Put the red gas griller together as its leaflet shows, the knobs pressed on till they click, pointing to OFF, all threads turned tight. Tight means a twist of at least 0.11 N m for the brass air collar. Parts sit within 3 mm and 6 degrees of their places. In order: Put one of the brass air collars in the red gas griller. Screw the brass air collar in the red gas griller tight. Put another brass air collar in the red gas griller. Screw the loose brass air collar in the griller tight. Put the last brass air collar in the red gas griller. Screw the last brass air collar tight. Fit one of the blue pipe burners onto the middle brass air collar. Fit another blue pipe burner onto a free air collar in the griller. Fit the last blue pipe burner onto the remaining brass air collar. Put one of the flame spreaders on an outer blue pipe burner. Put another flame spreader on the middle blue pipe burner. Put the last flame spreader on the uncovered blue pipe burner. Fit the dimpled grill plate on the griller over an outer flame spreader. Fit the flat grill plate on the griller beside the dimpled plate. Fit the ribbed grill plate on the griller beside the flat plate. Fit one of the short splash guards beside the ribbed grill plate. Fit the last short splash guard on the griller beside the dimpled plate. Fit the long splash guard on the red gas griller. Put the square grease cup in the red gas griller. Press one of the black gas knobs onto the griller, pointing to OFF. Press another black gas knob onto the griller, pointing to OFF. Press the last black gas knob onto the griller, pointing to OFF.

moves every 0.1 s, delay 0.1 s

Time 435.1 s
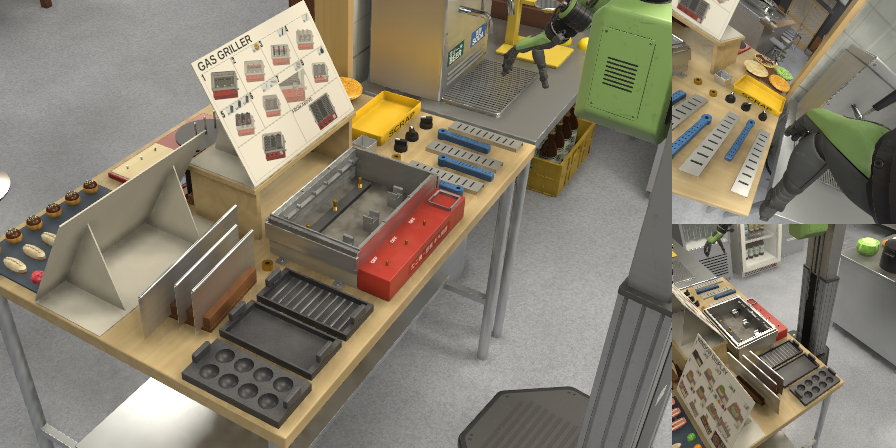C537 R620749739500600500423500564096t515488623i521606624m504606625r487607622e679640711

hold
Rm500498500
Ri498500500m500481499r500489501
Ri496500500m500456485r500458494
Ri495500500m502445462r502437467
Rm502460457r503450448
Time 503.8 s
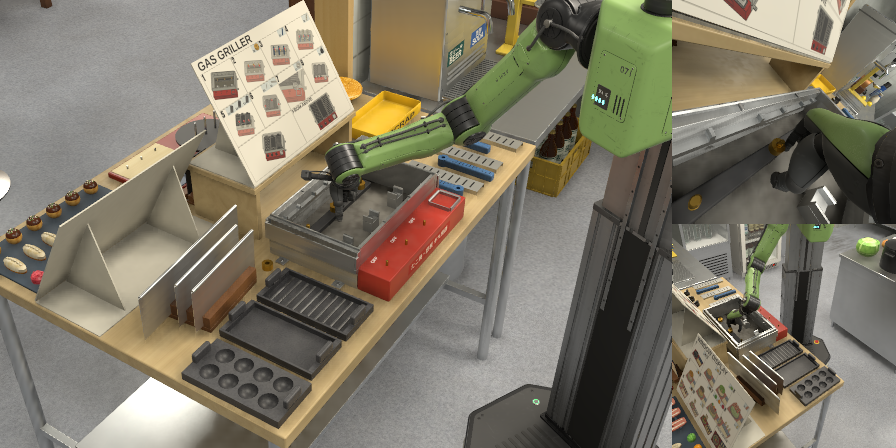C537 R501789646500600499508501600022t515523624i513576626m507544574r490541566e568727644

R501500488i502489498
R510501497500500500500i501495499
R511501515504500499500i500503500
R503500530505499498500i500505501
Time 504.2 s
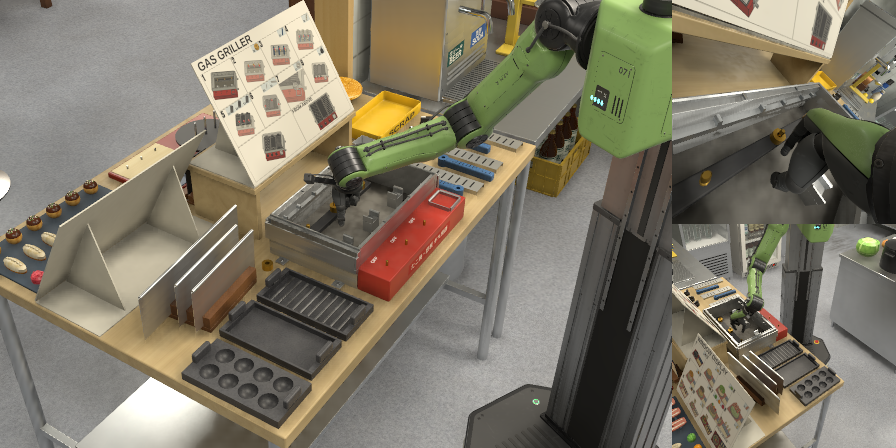C537 R503789643499600498508502600017t515523624i515566625m507544574r490541566e570728643

R490501527503496498500
R482501516501493499500
R485500506499488500500
R495499502500485501500
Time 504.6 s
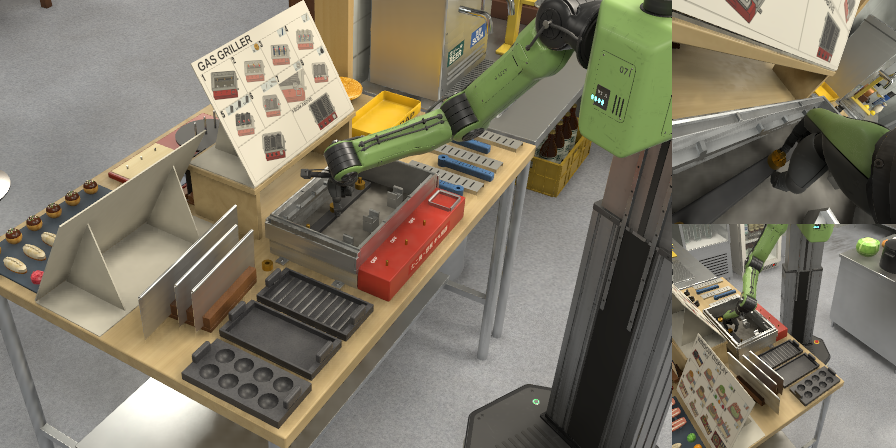C537 R498789652501600501501499600019t515523624i515571625m507544574r490541566e568726647

R501499501500483501500
R501500501500482500500t500499501
R500500500500482500500
R499500499501483501500
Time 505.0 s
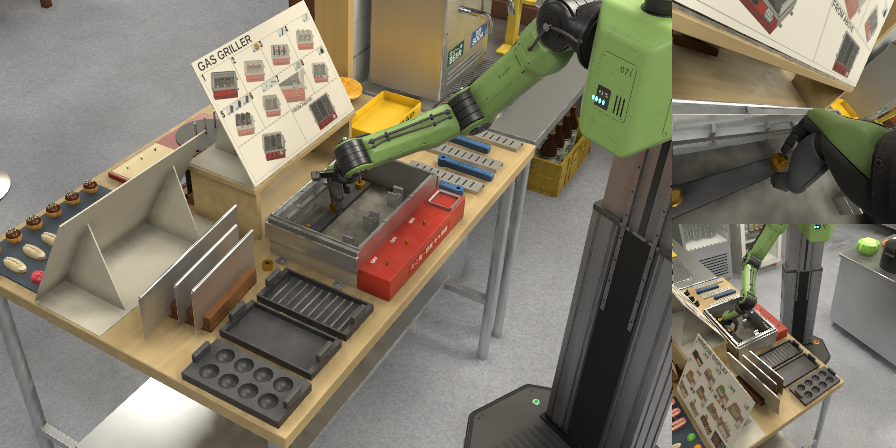C537 R498789653500600502476498597020t515522624i515571626m507544574r490541566e572725652

R499500499501483501500
R499500499501484501500
R499501499500490500500i500502500
R499501500500496500500
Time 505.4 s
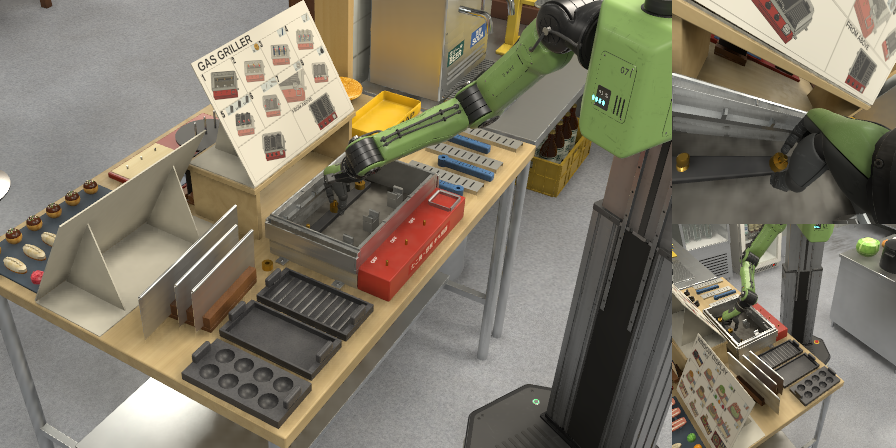C537 R498789653499600503454497589020t515522625i515570625m507544574r490541566e577724657

hold
Rt500506500i500497500
Ri500496500
Rt500507499i500495500
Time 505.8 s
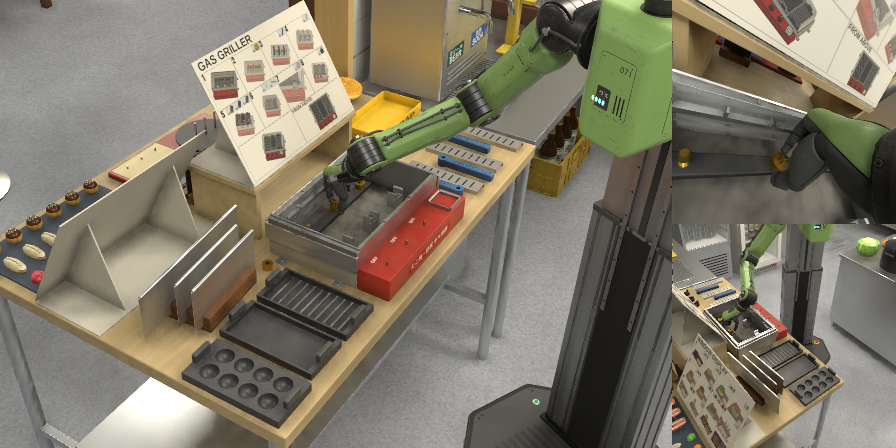C537 R498789653499600503453497588016t515525625i515569625m507544574r490541566e577724658

Rt500501499i500495500
Ri500495500
Ri500499500
Rt501511498i501491497m500500499r500500499
Rt502520495i503483494m500500497r500500497
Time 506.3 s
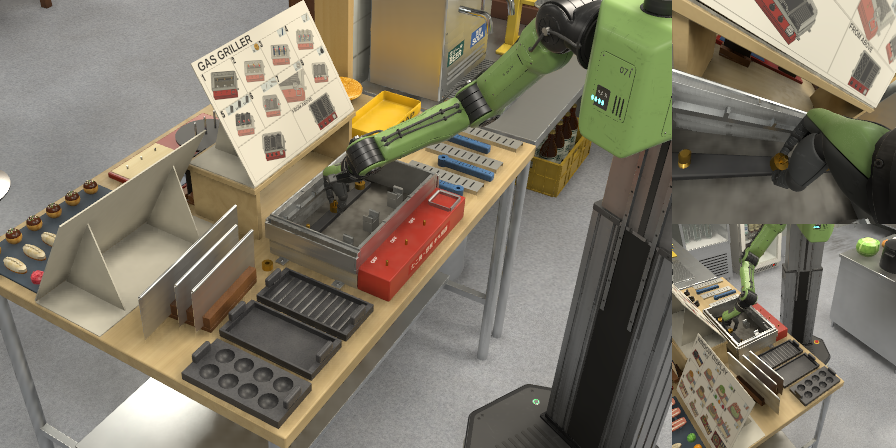C537 R498789653499600503453497588013t515526624i515564626m507544574r490541566e577724658

R500500499500501500500
R500500499500506500500t502520494i503483494m500500497r500500497
R500500500499512500500i503482494m500500497r500500497
R500500500499515500500m500500497
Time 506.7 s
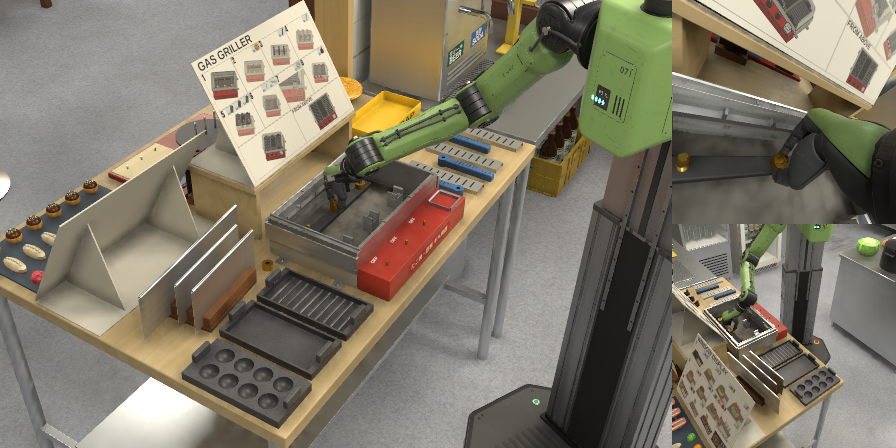C537 R498789653499600502458497591010t514529624i516563625m507544570r490541562e577724657

R500500500499515500500t503520494m500500497r500500497
R500500500499515500500i502481493m500500497
R500500500500516499500t506520494m500500497r500501497
R501499500500516499500t507518495i502484494m500500497r500501497
